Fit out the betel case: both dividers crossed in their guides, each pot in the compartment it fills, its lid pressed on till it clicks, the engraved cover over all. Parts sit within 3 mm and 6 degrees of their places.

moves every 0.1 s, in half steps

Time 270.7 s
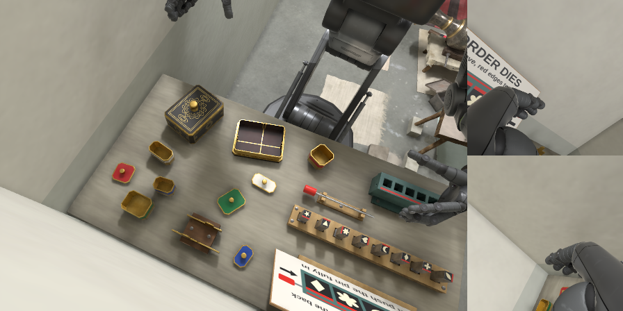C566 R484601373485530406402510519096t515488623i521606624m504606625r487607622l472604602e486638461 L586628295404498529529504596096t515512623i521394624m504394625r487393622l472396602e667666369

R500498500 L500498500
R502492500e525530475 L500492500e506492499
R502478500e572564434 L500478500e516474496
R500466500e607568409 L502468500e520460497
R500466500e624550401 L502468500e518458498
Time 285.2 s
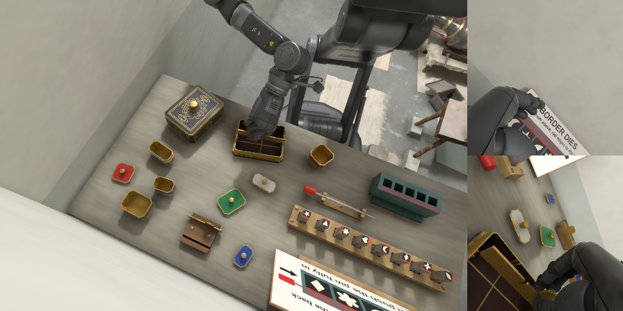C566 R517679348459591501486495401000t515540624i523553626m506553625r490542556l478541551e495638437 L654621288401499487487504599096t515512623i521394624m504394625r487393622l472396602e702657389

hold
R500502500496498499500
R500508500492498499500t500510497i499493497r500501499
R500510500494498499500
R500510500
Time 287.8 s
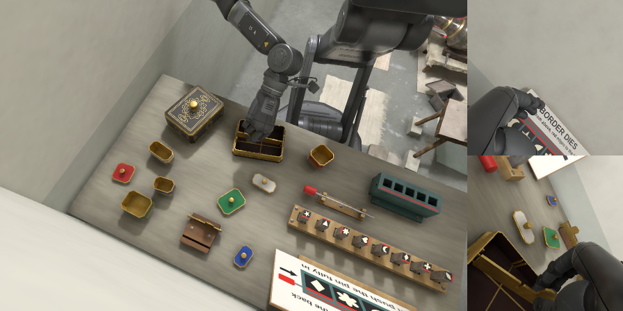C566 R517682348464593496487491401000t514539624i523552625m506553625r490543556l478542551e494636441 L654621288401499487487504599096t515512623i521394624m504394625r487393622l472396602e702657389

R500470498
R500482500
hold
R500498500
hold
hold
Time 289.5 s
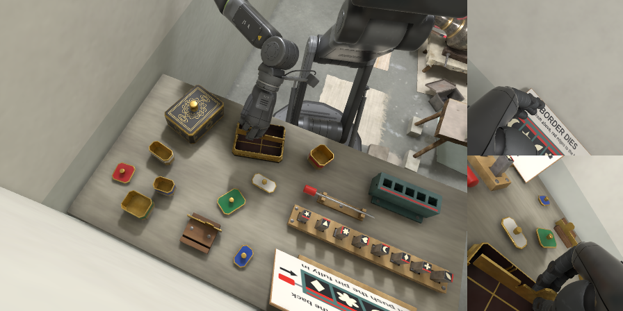C566 R516679348477597496480491403000t515539624i523552625m506553625r490543556l478542551e492634443 L654621288401499487487504599096t515512623i521394624m504394625r487393622l472396602e702657389

R500510500
R502510500500498498500
R502510500
R500510498
R500510498
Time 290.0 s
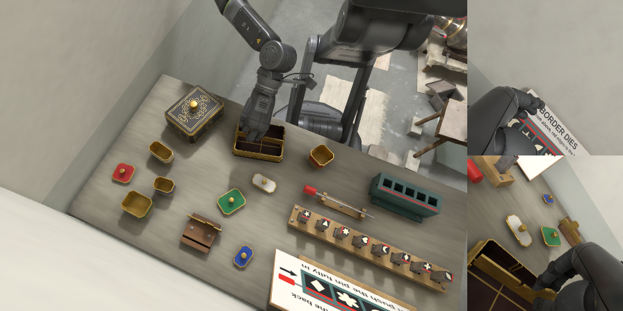C566 R516682348478597496480491402000t515539624i523552625m506553625r490543556l478542551e493635443 L654621288401499487487504599096t515512623i521394624m504394625r487393622l472396602e702657389

R502506500
R504502499
R502504500499500496500
R496506499499500490500
R496506501499500490500
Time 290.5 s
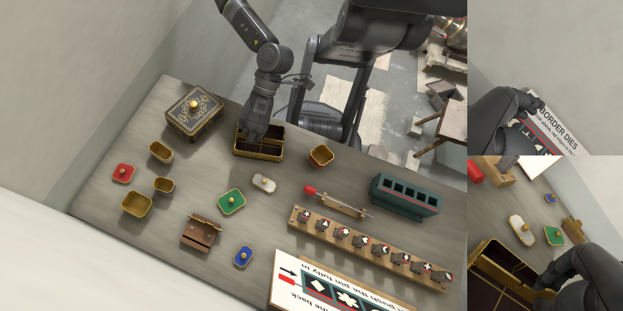C566 R516684348482598495480492402000t515539624i523552625m506553625r490543556l478542551e493634444 L654621288401499487487504599096t515512623i521394624m504394625r487393622l472396602e702657389

R498504500
R500502498498502502500
R500504500t504511496m500495497
R500508500
R498510500
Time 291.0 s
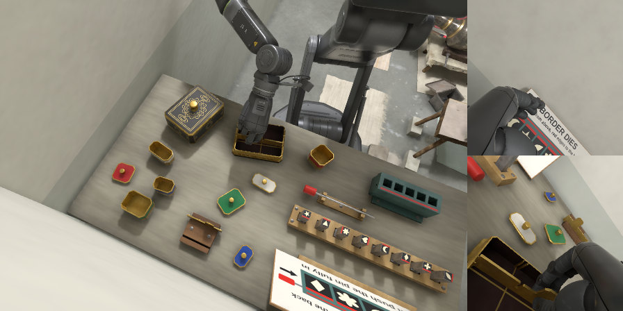C566 R516686348482598494479491403000t515539624i523552625m506553625r490543556l478542551e494635445 L654621288401499487487504599096t515512623i521394624m504394625r487393622l472396602e702657389

R498510500
R500510500
R500510498
R500510498
R500510500
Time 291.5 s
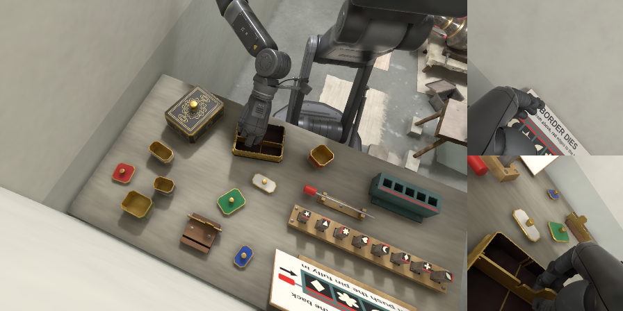C566 R516689348482598494479491403000t515539624i523552625m506553625r490543556l478542551e495636446 L654621288401499487487504599096t515512623i521394624m504394625r487393622l472396602e702657389

R500510500
R500510500
R502512500
R500498500
hold
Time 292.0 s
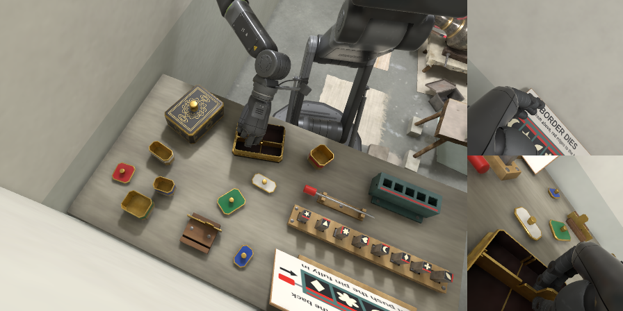C566 R516690349482598494479491403000t516539624i523552625m506553625r490543556l478542551e496637446 L654621288401499487487504599096t515512623i521394624m504394625r487393622l472396602e702657389

Rt502511497
hold
hold
hold
Rt501506498i499497499m500497499
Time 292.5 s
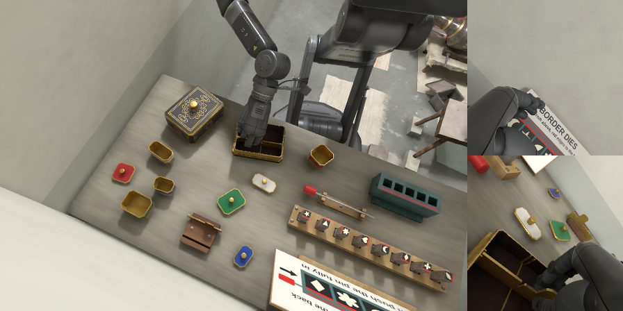C566 R516690349482598494479491403000t516539624i523552625m506553625r490543556l478542551e496637446 L654621288401499487487504599096t515512623i521394624m504394625r487393622l472396602e702657389

Rt500501500i500499500m500499500
Rt500499500i500501500m500501500
Rt500498500i500501500m500502500
Rt500498499i500502499m500502499
Rt500498500i500503500m500503500
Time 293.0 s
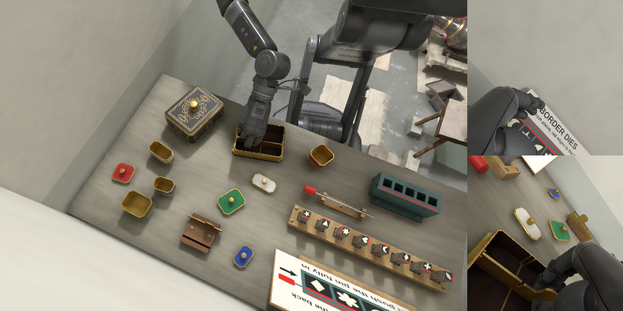C566 R516690348482598494479491403004t515537624i523554625m506556625r490543556l478542551e496637446 L654621288401499487487504599096t515512623i521394624m504394625r487393622l472396602e702657389

Rt500493500i500509500m500507500r500499502l500499502
Rt500494500r500498506l501498505
Rm500505500r500499505l500499504
Rr500499503
R502490498r500500502l500500502
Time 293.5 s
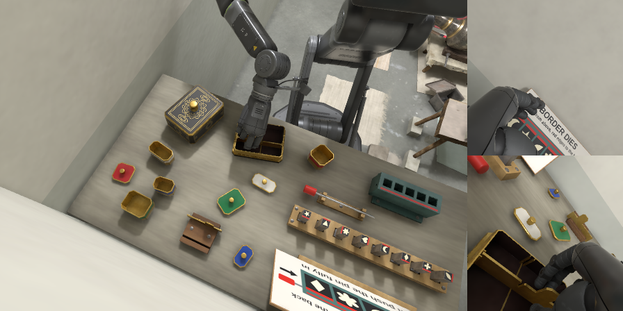C566 R516690348482598494479491403018t515531624i523563625m506563625r490541561l478540555e496637446 L654621288401499487487504599096t515512623i521394624m504394625r487393622l472396602e702657389

R502472500
R497456494r500500502
R491450481502500498500r500500502l500500502
R483450462501504496500t500499500i500501500m500501500r500500502
R472456437501506496500r500500502
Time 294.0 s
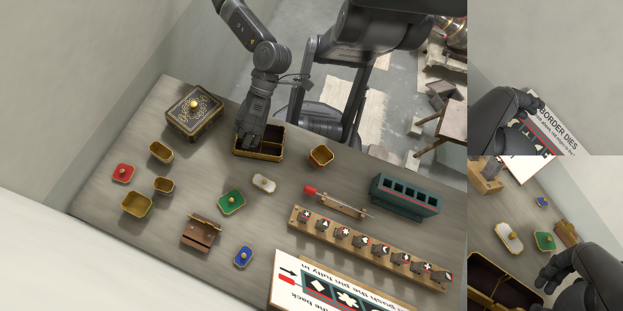C566 R514678343484599495477491403019t515530624i523564625m506564625r490541564l478540558e492634441 L654621288401499487487504599096t515512623i521394624m504394625r487393622l472396602e702657389

R463466420501508494500l501500501
R460472410499508492500r500499501
R460480410499508492500r500499501
R458488409499508494500l500499501
R458494409497508494500
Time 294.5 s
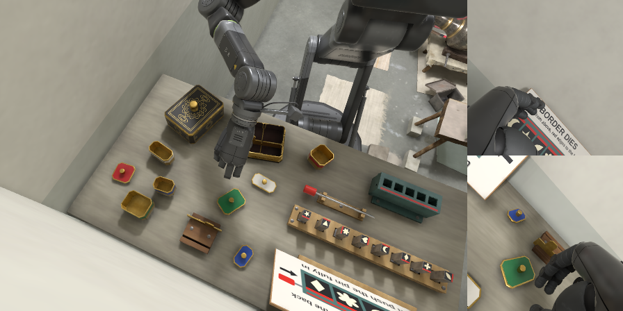C566 R502673318490599497469494405020t515530624i523564625m506564625r490540566l479539559e494638421 L654621288401499487487504599096t515512623i521394624m504394625r487393622l472396602e702657389

R458498409497508494500
R458502411499508494500
R458504409497510494500
R460508412497510494500
R461512418497508494500
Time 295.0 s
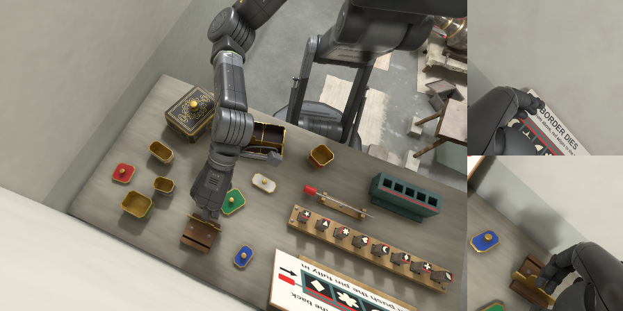C566 R491674293497600497461496408020t515530624i523564625m506564625r490540566l479539560e501638398 L654621288401499487487504599096t515512623i521394624m504394625r487393622l472396602e702657389

R469514433497506496500
R481520462
R492520485498502500500
R498512498
R498502502
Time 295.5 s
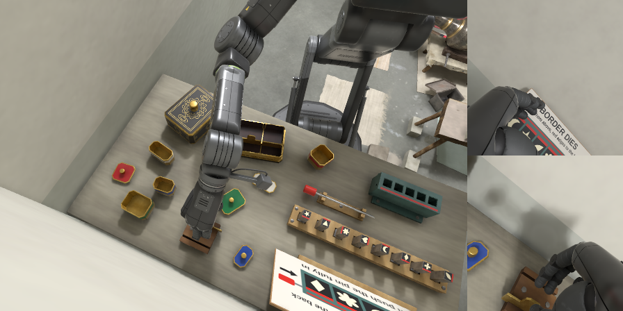C566 R488678285498600496459496409020t515530624i523564625m506564625r490540566l479539560e505636388 L654621288401499487487504599096t515512623i521394624m504394625r487393622l472396602e702657389

hold
hold
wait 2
R501496504
hold
hold
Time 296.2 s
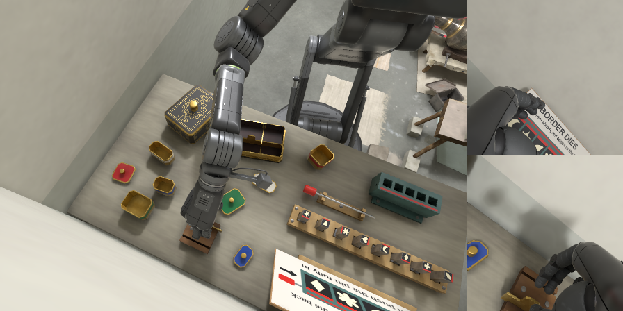C566 R488678285498600496459495409020t515530624i523564625m506564625r490540566l479539560e505636388 L654621288401499487487504599096t515512623i521394624m504394625r487393622l472396602e702657389

hold
R500514502
R500530502
R500534502
R500530502
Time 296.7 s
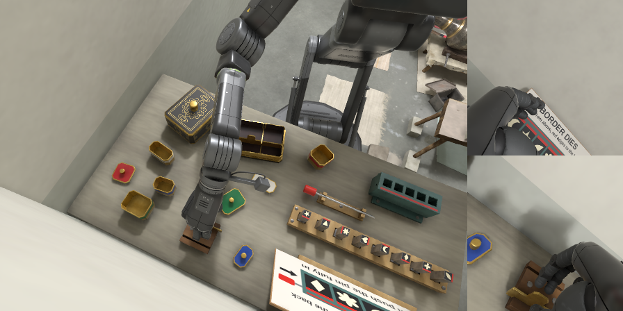C566 R487685286498600496459496409020t515530624i523564625m506564625r490540566l479539560e506638388 L654621288401499487487504599096t515512623i521394624m504394625r487393622l472396602e702657389

R502526502
R502520502
R500510502
hold
hold
Rt500502500i500498500m500498500
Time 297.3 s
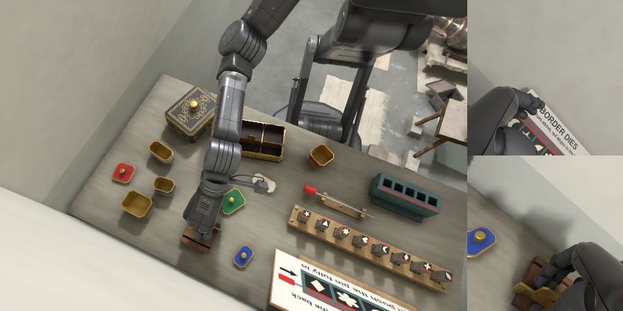C566 R487689286498600496459495409020t515530624i523564625m506564625r490540566l479539560e508639388 L654621288401499487487504599096t515512623i521394624m504394625r487393622l472396602e702657389

Rt500504500i500495500m500496500
hold
Rt499504500i500495500m500496500
Rt499503500i500495500m500496500
Rt500503500i500495500m500496500
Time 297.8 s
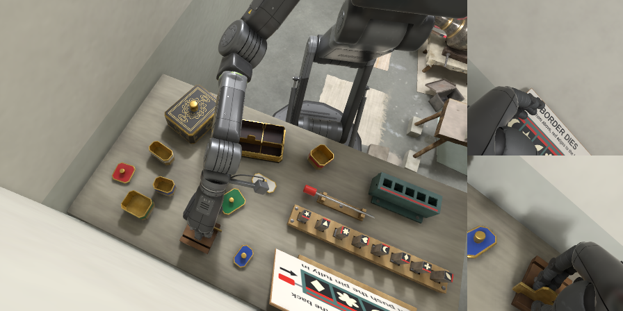C566 R487689286498600496459495409007t515535624i523557625m506558625r490540566l479539560e508639388 L654621288401499487487504599096t515512623i521394624m504394625r487393622l472396602e702657389

Rt500504500i500495500m500496500
Rt500504500i500495500m500496500
Rt500504500i500496500m500496500
Rt500499500i500499499m500496500
Rt500504499i499497499m500500499
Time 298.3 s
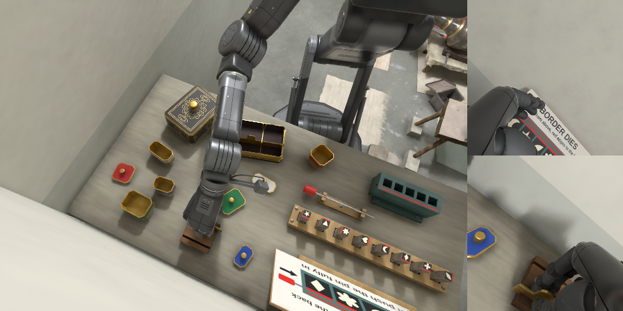C566 R487688286498600496459495409001t515537625i524553626m506553625r490540566l479539560e508639388 L654621288401499487487504599096t515512623i521394624m504394625r487393622l472396602e702657389

Rt501509497i499496498m500499498r500501498l500501498
Rt501513496i499494498m500498498r500500497l501500497
R500488502t501511496m500496498l501501497
R502478502i498493497r500500497l501501497
R500468502r500500497
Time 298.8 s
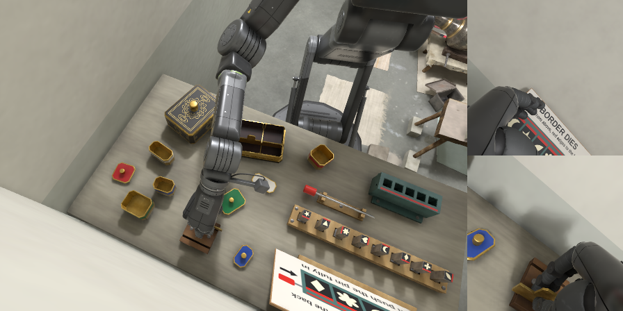C566 R488687286498600496459495409000t515539624i524553626m506554624r490540563l479540556e507638388 L654621288401499487487504599096t515512623i521394624m504394625r487393622l472396602e702657389

R500462502r500500497l500500498
R500466500i499494498r500500497l500500498
R502474500
R500484502r500501497l500501498
hold
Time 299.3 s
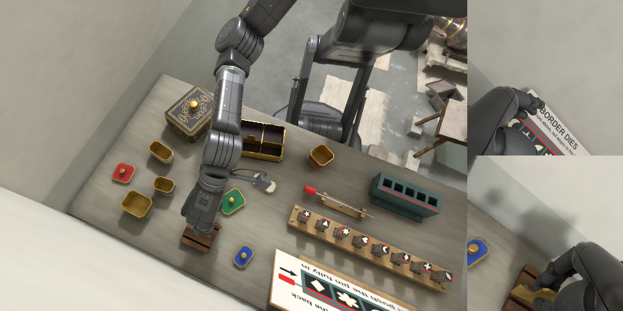C566 R487680286498600496459495409000t515539624i524552625m506554625r491541558l479541553e505637388 L654621288401499487487504599096t515512623i521394624m504394625r487393622l472396602e702657389

hold
Rt502510497r499501499l500501499
R503496504
R510490517500488500500
R518482532498476500500t502511496r500501499l500500499e471496540
R522478544498470498500
R524476547500466498500
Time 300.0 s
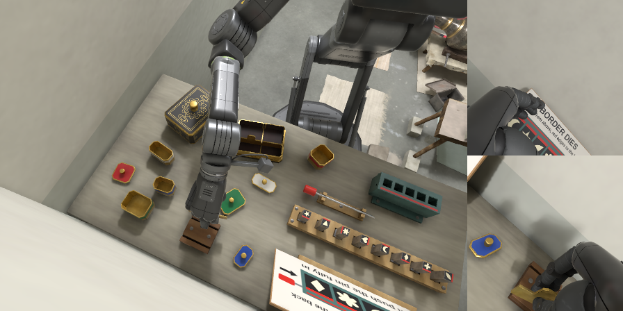C566 R491677292499600495473494404000t515539624i524552625m506554625r490542556l478542551e500636396 L654621288401499488487504599096t515512623i521394624m504394625r487393622l472396602e702656389

R526478545500464498500
R526480545500464498500
R524482545500464498500
R524484545500464498500
R526486547502464498500
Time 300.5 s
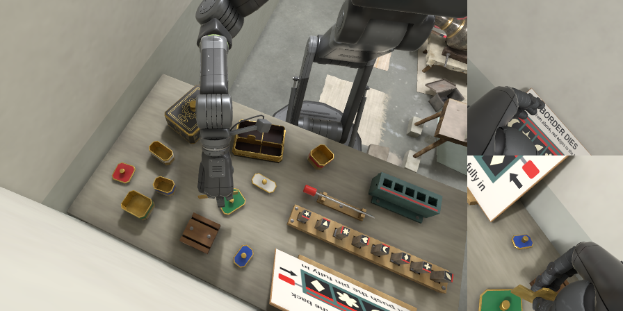C566 R497673302501600494503494400000t515539624i524552625m506554625r490542556l478542551e493633408 L654621288401499487487504599096t515512623i521394624m504394625r487393622l472396602e702656389

R529488551502464498500
R529490551499464496500
R529494551499464496500
R529496553502464498500
R529498553502464498500
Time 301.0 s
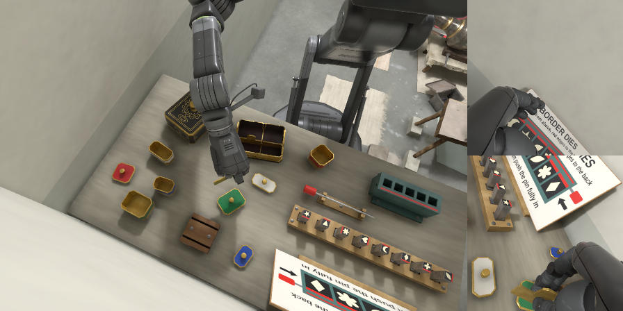C566 R505671316505600496536494407000t515539624i524552625m506554625r490542556l478542551e487628418 L654621288401499487487504599096t515512623i521394624m504394625r487393622l472396602e702656389

R531498552502464498500
R531498552502464498500
R531500552502464498500
R529500553500464498500
R529502549502466498500
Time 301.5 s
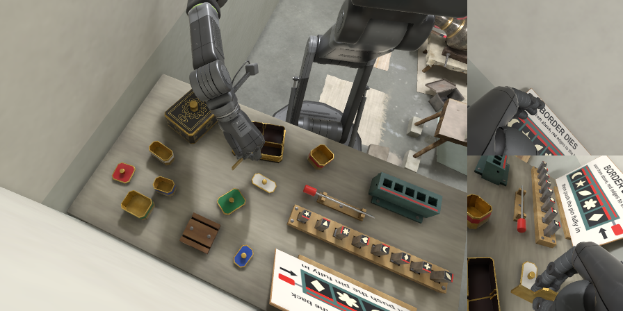C566 R514671332507600498568494427000t515539624i524552625m506554625r490542556l478542551e485625425 L654621288401499487487504599096t515512623i521394624m504394625r487393622l472396602e702656389

R528502547502466498500
R526502545502464500500
R526504543502464500500
R526506545502464498500
R528508547502466498500
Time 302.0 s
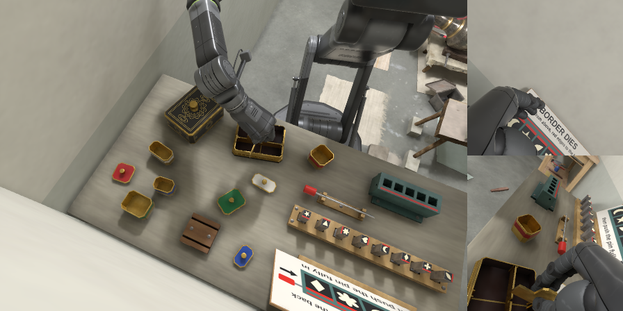C566 R521673345508600502588494454000t515539624i524552625m506554625r490542556l478542551e484623428 L654621288401499487487504599096t515512623i521394624m504394625r487393622l472396602e702656389

R526512543502468500500
R521520538502472500500
R515528522502484500500
R507530507
R500518500
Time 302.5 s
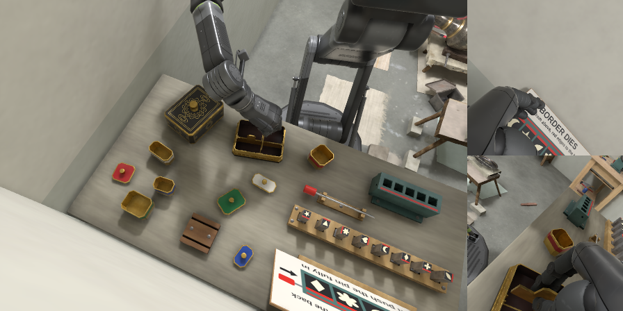C566 R525679353508600505596494472000t515539624i524552625m506554625r490542556l478542551e485625429 L654621288401499487487504599096t515512623i521394624m504394625r487393622l472396602e702656389

hold
R502498500500500500500
R502498500
hold
R502502498500498498500t503511496r500501500
R502506498500496498500
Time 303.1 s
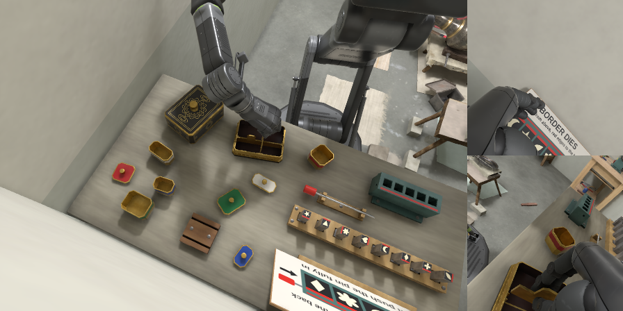C566 R525680353508600505596493472000t515539624i524552625m506554625r490543556l478542551e485626429 L654621288401499487487504599096t515512623i521394624m504394625r487393622l472396602e702656389

R502510498
R500510498
R500508500
R502506500
R502502498
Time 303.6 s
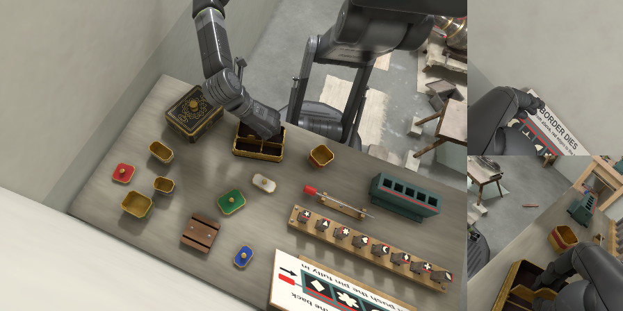C566 R526683353509600505596493473000t516539624i524552625m507554625r490543556l478542551e486628428 L654621288401499487487504599096t515512623i521394624m504394625r487393622l472396602e702656389

R500502500494500501500
R501506504486500504500
R503506506486500504500
R503502504494500501500
R500502500502500500500
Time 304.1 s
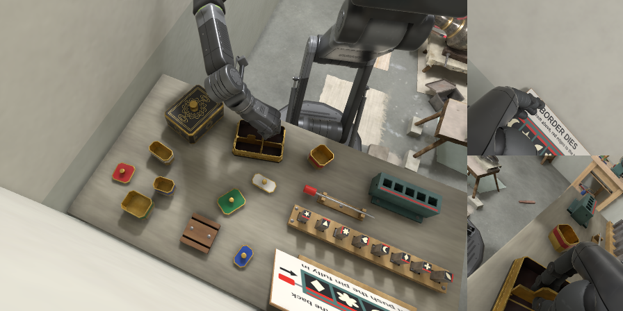C566 R526684353507600497596492474000t516539624i524552625m507554625r490543556l478542551e486627432 L654621288401499487487504599096t515512623i521394624m504394625r487393622l472396602e702656389

R500506498
R502508500
R502510502
R500510502
R500510500
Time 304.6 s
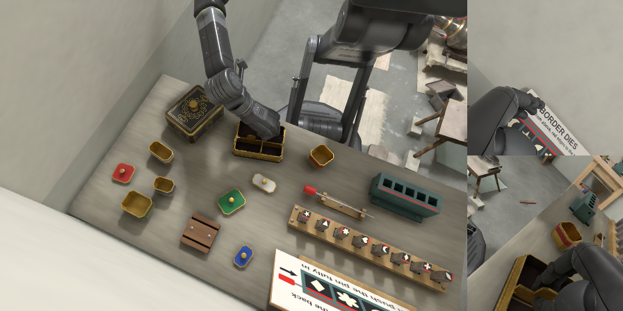C566 R526687353507600499596493474000t516539624i525552625m506554625r490543556l478542551e487628431 L654621288401499487487504599096t515512623i521394624m504394625r487393622l472396602e702656389

R502510500
R502510500
R500510500
R500510500
R502508500
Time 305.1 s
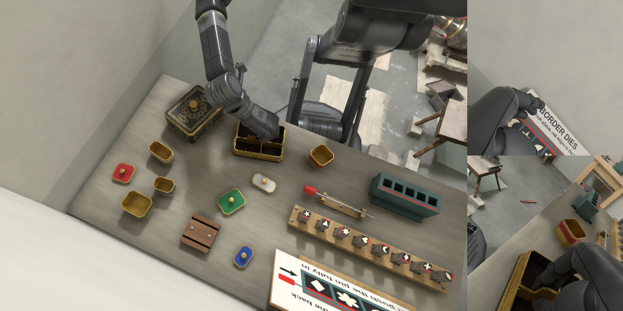C566 R526690353507600499596493474000t516539624i524552625m506554624r490543556l478542551e488630431 L654621288401499487487504599096t515512623i521394624m504394625r487393622l472396602e702656389

R500498500i497493498
hold
hold
hold
hold
hold
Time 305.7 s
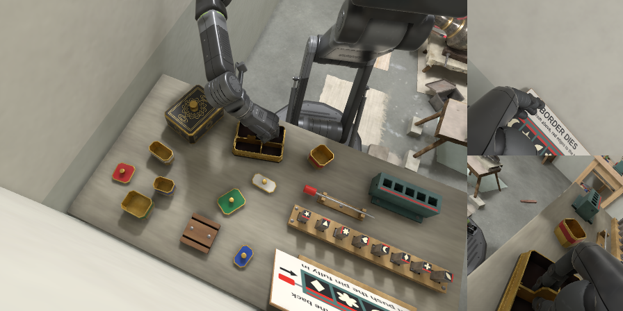C566 R525690353507600499596493474000t516539624i523552626m507554625r490543556l478542551e488630431 L654621288401499487487504599096t515512623i521394624m504394625r487393622l472396602e702656389

Rt502507498i499495498m500497499
Rt501502500i500499500m500499500
Rt500499500i500501500m500501500
R502500500t500499500i500501500m500502500
Rt500498500i500505501m500502500
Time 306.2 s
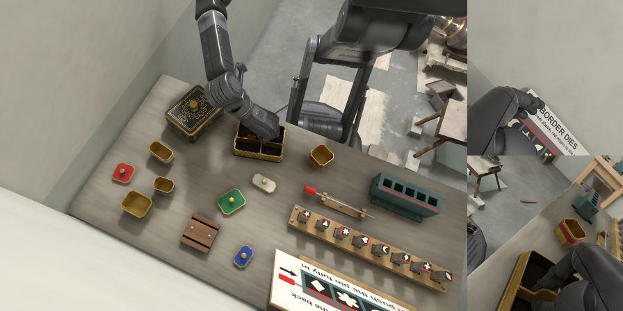C566 R526690353507600499596493474002t515537624i523551626m507555625r490543556l478542551e488630431 L654621288401499487487504599096t515512623i521394624m504394625r487393622l472396602e702656389

Rt500498500i500505501m500503500
Rt500494499i501511500m500506500r500499502l500499501
R500498500t500493500i500512500m500507500r500497503l500499504
Rt500495500i500509498r500498506l500499503
Rt500499501i500504499r500500504l501499505
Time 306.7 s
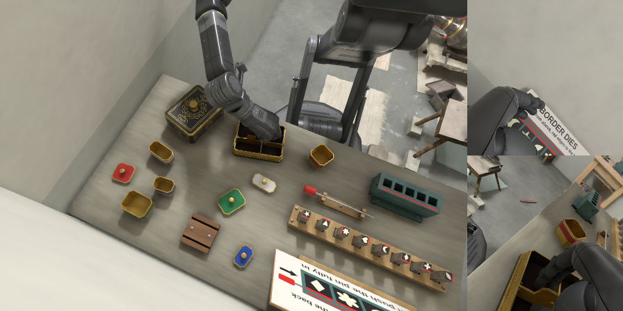C566 R526690353507600499596493474018t515530624i523563626m507563625r490541559l478541554e488630431 L654621288401499487487504599096t515512623i521394624m504394625r487393622l472396602e702656389

R502494500r500500503
R500478500i501500500r500500502l500500503
R498460498r500500502l500500502
R485450496500502502500r500500502
R468452490501506504500i500499500m500499500r500500502
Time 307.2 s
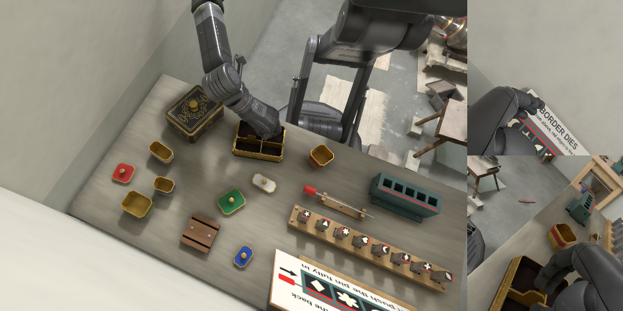C566 R523681353506600498596494473018t515531625i524563625m507563625r490541564l478540558e486626431 L654621288401499487487504599096t515512623i521394624m504394625r487393622l472396602e702656389

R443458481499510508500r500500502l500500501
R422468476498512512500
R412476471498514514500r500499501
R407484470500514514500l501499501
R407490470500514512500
